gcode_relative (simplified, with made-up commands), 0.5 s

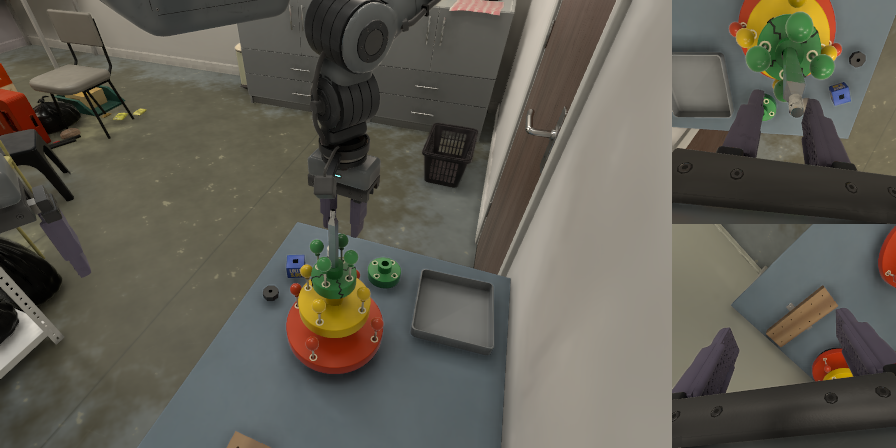R 376 -380 1149, 0 0 -100, 0 100 0, 94. L 392 7 1029, 0 0 -100, -91 -42 0, 38. Base. Camera 744 -276 1429, -59 45 -67, 61 79 -1

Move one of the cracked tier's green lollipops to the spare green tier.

T2 G91 G1 X0.7 Y-0.2 Z-19.4
